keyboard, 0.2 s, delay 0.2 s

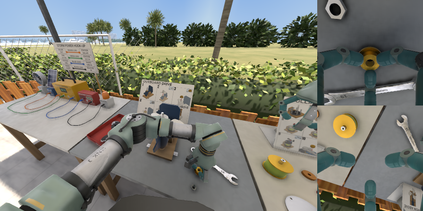R 461 240 268, 0 100 0, -92 0 38, 46, tips 0 -31 133, 27 16 133, -26 16 133. L 188 521 267, 0 100 0, -85 0 53, 21, tips 0 19 132, 16 -9 131, -16 -9 131. Base. Camera 535, 0 52 85, 100 0 0

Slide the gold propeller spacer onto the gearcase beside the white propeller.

L> r7 x15
